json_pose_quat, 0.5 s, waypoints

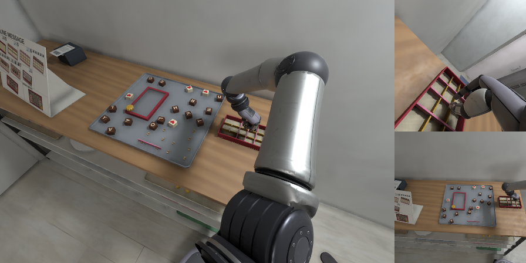R 284 -539 849, -1 0 -100, -98 -22 1, 3, tips 12 27 104, 13 49 106, 6 37 59, -8 33 52. Base. Head -46 52. Camera 103 -57 1426, 43 -44 -78, -72 -70 0
{"arm": {"position": [0.284, -0.539, 0.849], "rotation": [0.003, 0.780, -0.626, -0.002], "gripper": 0.003, "thumb": [0.012, 0.027, 0.104], "index": [0.013, 0.049, 0.106], "middle": [0.006, 0.037, 0.059], "ring": [-0.008, 0.033, 0.052]}, "base": [0.000, 0.000, 0.000], "head": [-0.801, 0.900]}

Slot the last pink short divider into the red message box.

{"arm": {"position": [0.371, -0.430, 0.865], "rotation": [0.017, 0.922, -0.387, -0.008], "gripper": 0.004, "index": [0.013, 0.051, 0.106], "middle": [0.005, 0.037, 0.062], "ring": [-0.008, 0.034, 0.055]}}
